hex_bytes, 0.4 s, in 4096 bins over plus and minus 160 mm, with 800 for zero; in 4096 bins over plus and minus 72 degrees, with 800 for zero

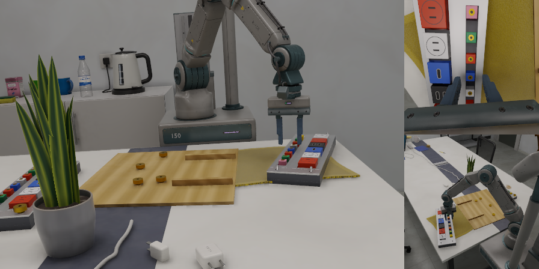R 225 288 1140, 0 100 -1, -96 0 27, 40. Base. Camera 355, -2 22 98, 100 7 0

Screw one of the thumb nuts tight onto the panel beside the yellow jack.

79BC3D72E8048044DCA35800800800
